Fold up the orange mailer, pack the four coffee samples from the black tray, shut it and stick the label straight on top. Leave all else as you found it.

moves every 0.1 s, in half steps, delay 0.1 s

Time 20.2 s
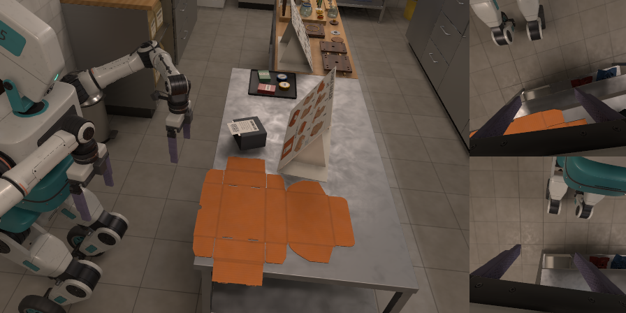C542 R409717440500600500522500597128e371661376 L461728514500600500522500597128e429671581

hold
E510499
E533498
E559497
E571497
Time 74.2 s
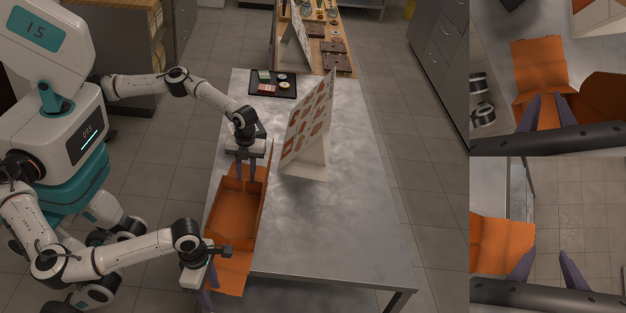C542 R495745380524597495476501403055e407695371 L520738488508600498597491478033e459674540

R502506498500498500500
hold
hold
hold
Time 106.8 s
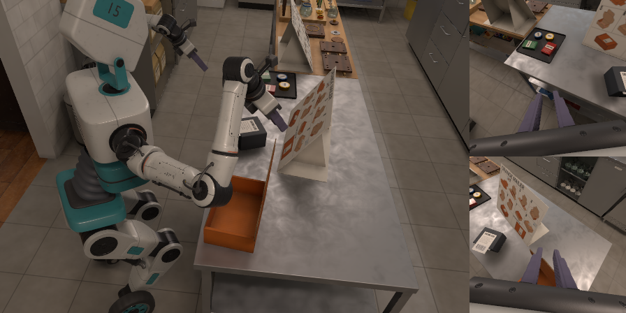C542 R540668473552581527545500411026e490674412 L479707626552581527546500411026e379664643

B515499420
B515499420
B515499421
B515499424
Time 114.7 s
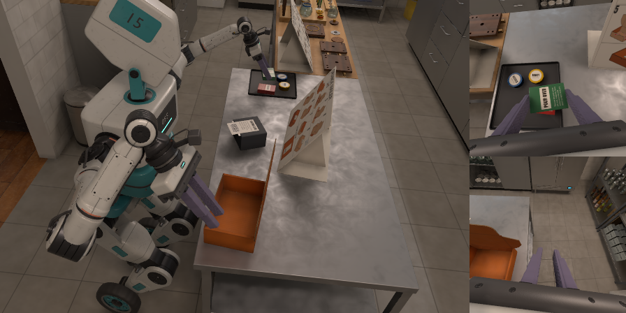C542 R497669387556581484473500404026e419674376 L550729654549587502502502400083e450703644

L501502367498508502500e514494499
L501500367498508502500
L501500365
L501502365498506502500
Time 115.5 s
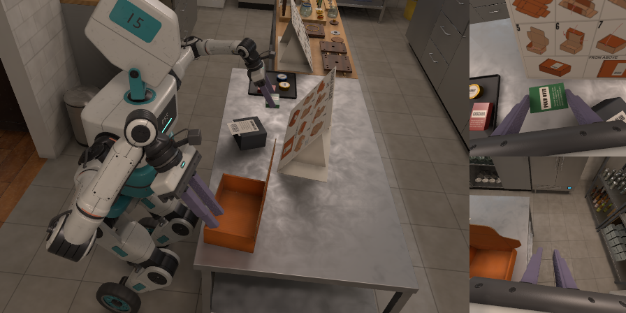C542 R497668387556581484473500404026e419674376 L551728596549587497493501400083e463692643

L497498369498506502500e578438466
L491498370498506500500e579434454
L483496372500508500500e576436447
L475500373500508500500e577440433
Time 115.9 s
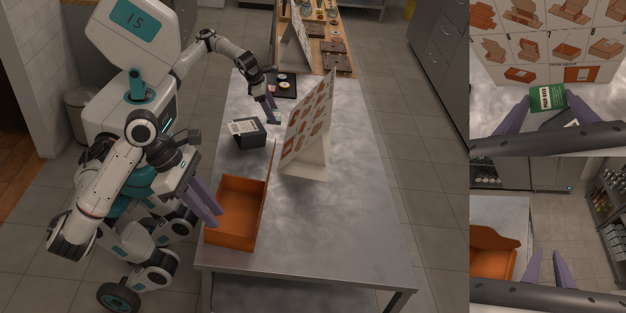C542 R497668387556581484473500404026e419674376 L550728567549587495488500401083e480679635

L468500374498506500500e572444425
L462500378498506500500e567448416
L456498379498506500500e562452408
L450498380498506500500e554454399
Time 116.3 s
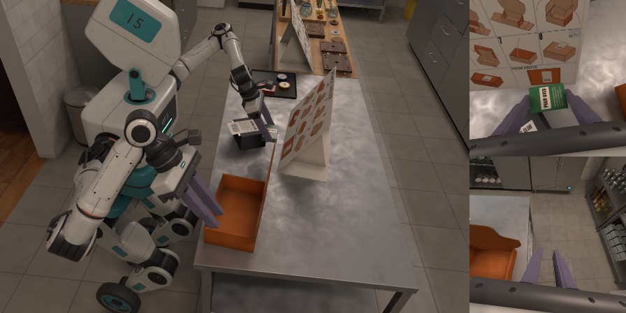C542 R497669387556581484473500404026e419674376 L543728539548587493484501401083e497666618

L450500382498506502500e547458390
L452500381500506502500e540464381
L458500377500506500500e531472374
L466500376e521482373
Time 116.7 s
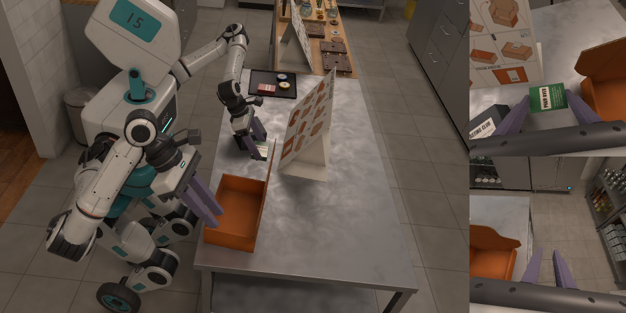C542 R497668387556581484473500404026e419674376 L532728512548587491480501402083e508656592

L474498375e513490375
L483498372498502500500e502496376
L489500372e492504379
L491498372e484510384
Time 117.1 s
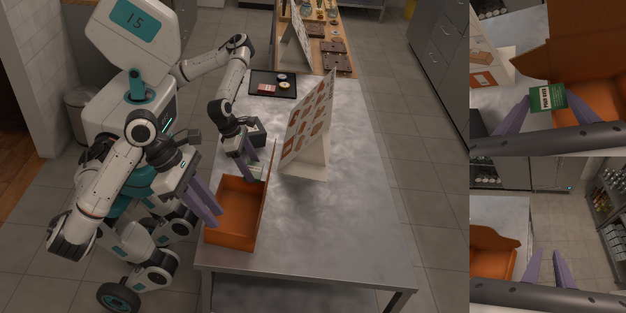C542 R497668387556581484473500404026e419674376 L526728488547588491479501402083e511653562

L491500370e473516385
L491502370
L494528397
L500572442496502498500
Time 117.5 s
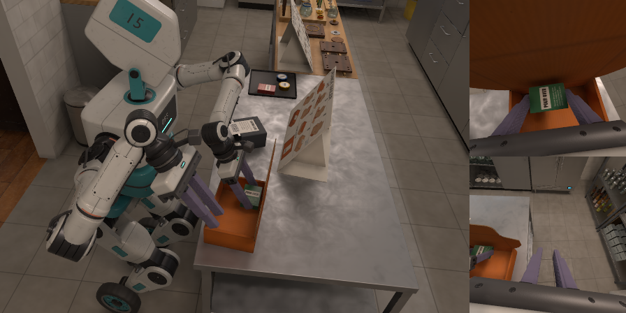C542 R497669387556581484473500404026e419674376 L523728456547588491479501402083e505657535

L504592478
L505580494
L502558500
L502542502
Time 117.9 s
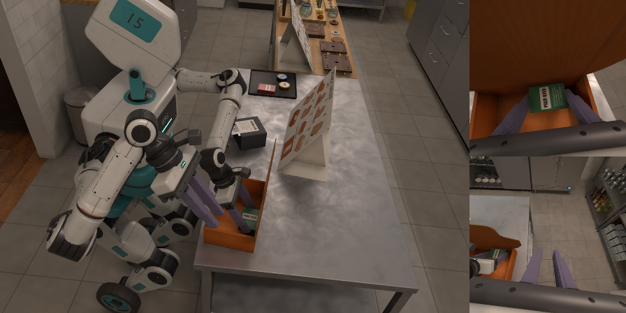C542 R497668387556581484473500404026e419674376 L523745448547587489478500402083e504667526

L502526502
hold
L502502500
hold
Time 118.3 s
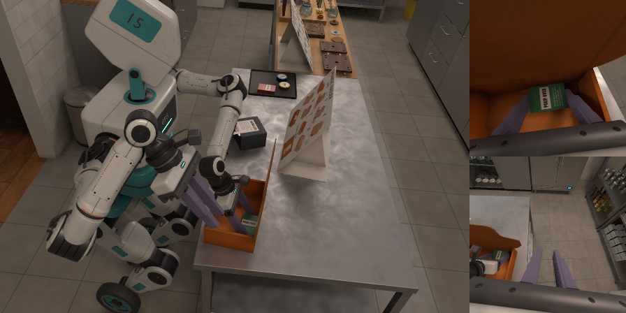C542 R497669387557581484473500404026e419674376 L523751448547587489478500403083e504670526

hold
hold
L500500500500500500511
hold
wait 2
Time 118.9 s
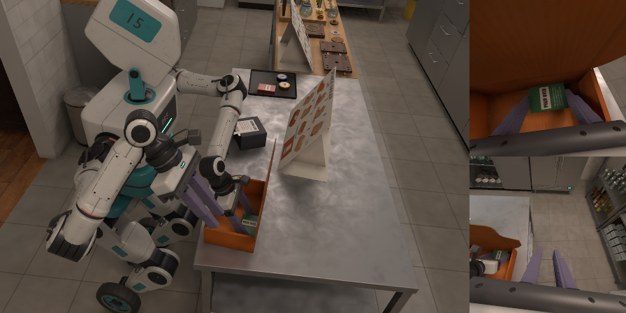C542 R497669387556581484473500404026e419674376 L523752448547587489478500403093e504670526

L500496500
L500480500
L500458502
L500428502
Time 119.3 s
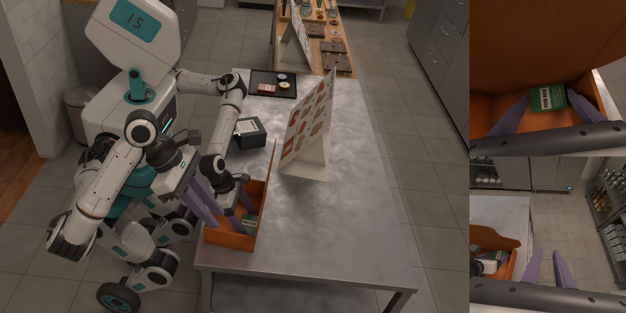C542 R497669387556581484473500404026e419674376 L523748448547587489478500403094e504669526

L501408506
L504418541
L508442579
L509470605
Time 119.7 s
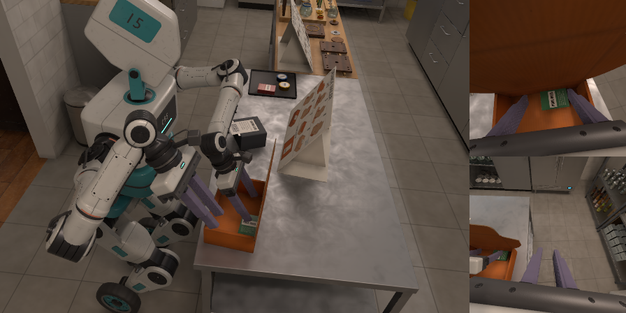C542 R497669387557581484473500404026e419674376 L523731454548587489477500403094e504660532

L510492620
L511502626e521482615
L511504626e510486616
L516504624502496502500e504496617
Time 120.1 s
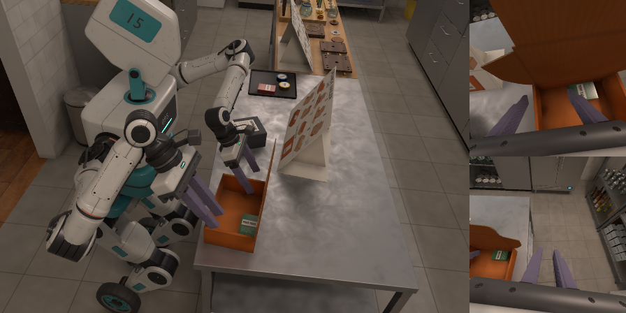C542 R497669387557581484473500404026e419674376 L526728480548587488477499403094e510654557

L520504625502492502500e498504618
L528502623502488504500e490512618
L538504622500482504500e483518613
L548504619499474506500
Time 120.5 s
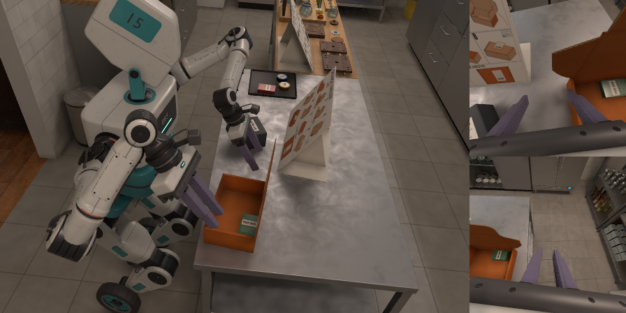C542 R497669387557581484473500404026e419674376 L531728507547588490484498401094e510655584

L553502616499468506500
L555504616499464506500
L555502616497464506500e467528573
L547502617497464506500e461524570
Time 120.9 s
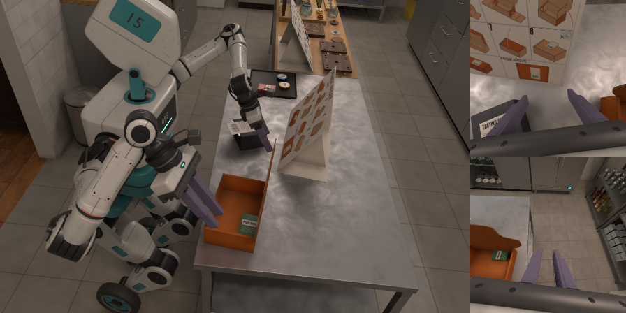C542 R497669387557581484473500404026e419674376 L543729533544590500508496400094e504661606

L538500618497464506500e459526564
L532500622497462506500e458530562
L522502625497462506500e456532556
L513502626497464506500e452534554
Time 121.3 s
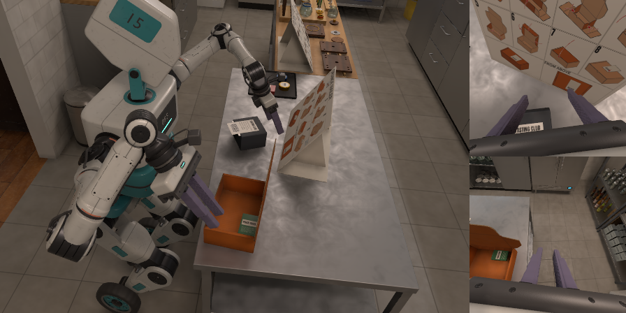C542 R497668387557581484473500404026e419674376 L551729560538592508536494407094e495667621

L506500625497464506500e451536549
L502500625497462506500e451534543
L497500626497462506500
L497502626497464506500
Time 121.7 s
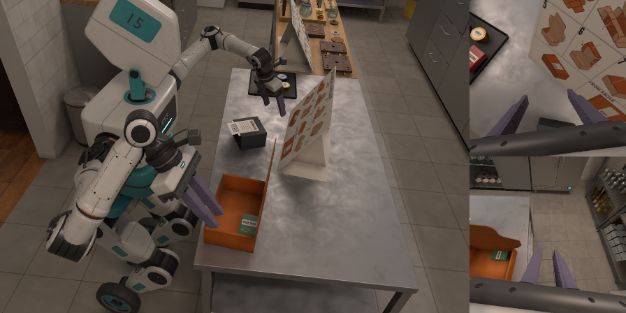C542 R497669387557581484473500404026e419674376 L552729588531594515561493421094e483675633

L497500626497464506500
L498500624499464508500
L498500624499464506500
L498500624499464506500
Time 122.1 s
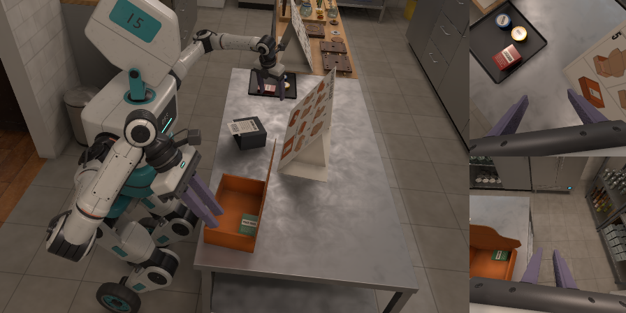C542 R497669387557581484473500404026e419674376 L551730616520596519580495441094e475683639

L498500624497464506500
L500498625497462506500
L500502623499464506500
L499510610500468504500
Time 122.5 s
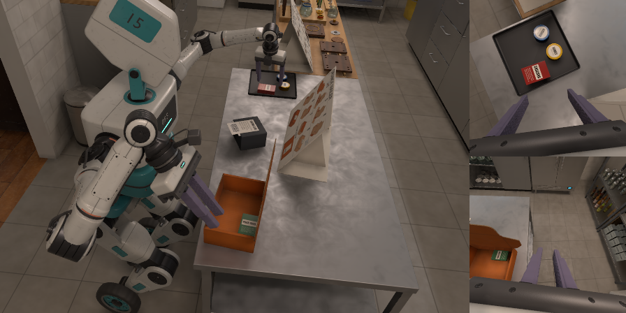C542 R497668387557581484473500404026e419674376 L550730644510598520594498466094e472685640

L501520593500472504500
L502528557502484502500
L504530521
L504518504
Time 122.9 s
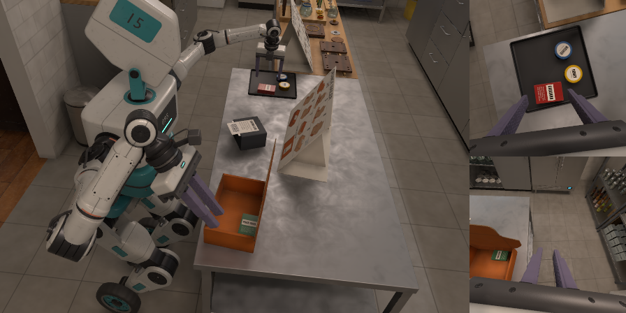C542 R497669387557581484473500404026e419674376 L550735661503598520598500482094e475684639

L502506500
hold
hold
L502516498500500500504
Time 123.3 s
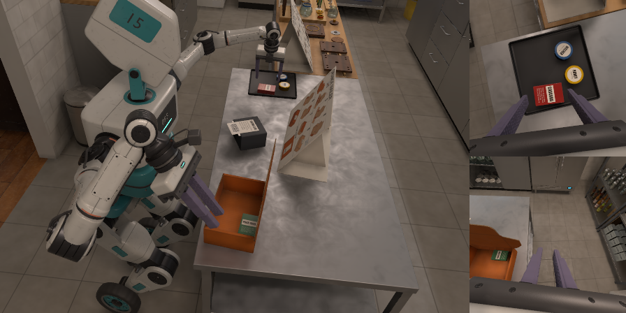C542 R497669387557581484473500404026e419674376 L550737661504598521598500482094e474685639

L502536496
L502552496
L502558496
L500550498
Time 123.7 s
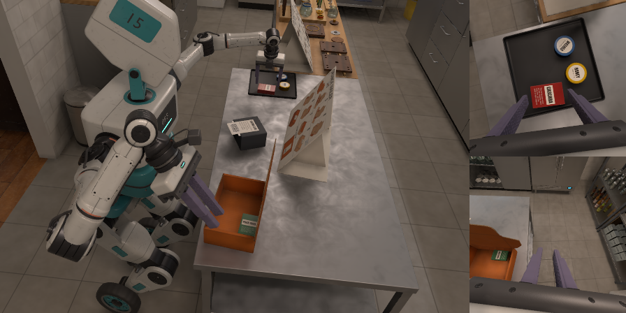C542 R497669387557581484473500404026e419674376 L551745660504598521598500482094e474686639

L500536498
L500520498
L500506500
hold
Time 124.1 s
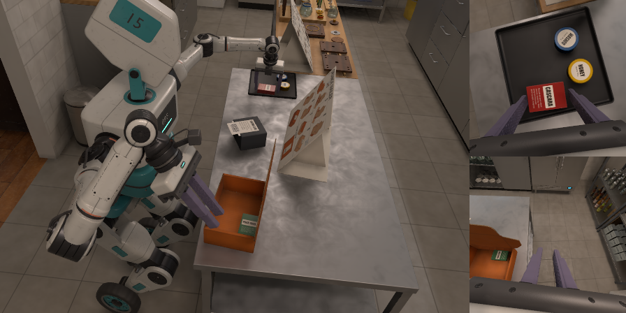C542 R497669387557581484473500404026e419674376 L551752660504598521598500482098e473688639

hold
hold
hold
L500500500500502500480
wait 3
